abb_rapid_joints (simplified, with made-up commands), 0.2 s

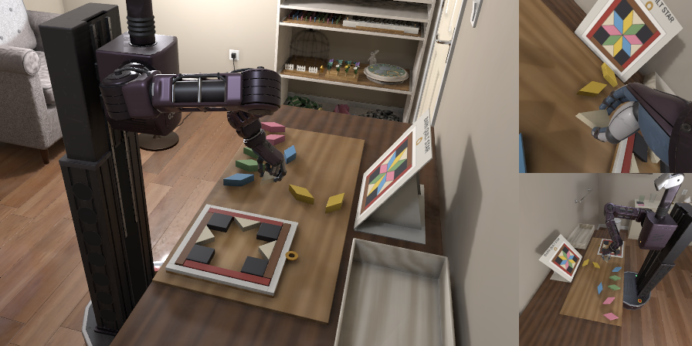R joints 101 2 -126 123 51 -76 136, 378 54 92, -7 1 -100, 100 -4 -7, 30, tips 13 17 104, 20 59 105, 5 59 105, -8 35 51, -18 34 46. Torso joints 644. Base. Camera 554 -1068 824, -15 83 -54, 98 20 3
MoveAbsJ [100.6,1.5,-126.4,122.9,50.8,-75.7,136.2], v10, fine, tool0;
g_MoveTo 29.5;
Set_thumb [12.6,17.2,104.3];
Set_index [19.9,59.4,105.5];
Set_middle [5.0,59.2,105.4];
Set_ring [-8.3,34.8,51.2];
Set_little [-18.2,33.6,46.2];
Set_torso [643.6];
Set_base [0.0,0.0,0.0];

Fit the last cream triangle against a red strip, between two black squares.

MoveAbsJ [105.7,13.7,-130.1,131.1,49.7,-66.8,126.7], v300, fine, tool0;
g_MoveTo 14.5;
Set_thumb [13.4,22.8,103.7];
Set_index [19.3,56.9,105.1];
Set_middle [5.1,57.3,104.8];
Set_ring [-8.3,35.0,51.0];
Set_little [-17.9,33.7,46.0];
Set_torso [642.1];
Set_base [-0.1,-0.1,0.0];
